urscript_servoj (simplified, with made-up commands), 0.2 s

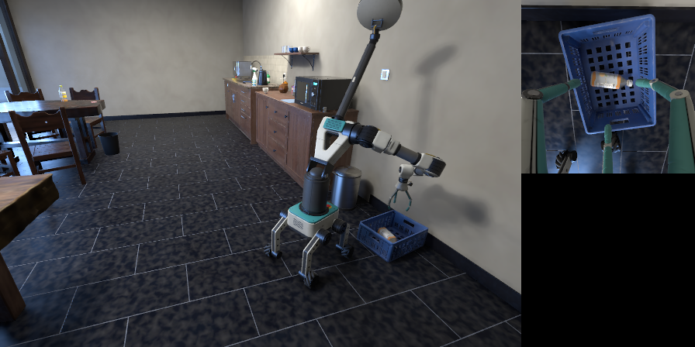R joints 83 59 -82 90 -111 66 -3, 603 -304 318, 0 0 -100, -79 -61 0, 122, tips 0 -67 199, 58 33 199, -58 34 199. Torso joints 25. Base. Camera -1274 -912 1314, 61 69 -40, 75 -66 1
servoj([1.4538, 1.0227, -1.4225, 1.5745, -1.9390, 1.1528, -0.0469])
rq_move(78)
set_thumb([0.000, -0.067, 0.199])
set_index([0.058, 0.033, 0.199])
set_middle([-0.058, 0.034, 0.199])
set_torso([0.025])
set_base([0.000, 0.000, 0.0000])

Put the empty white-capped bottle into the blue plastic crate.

halt
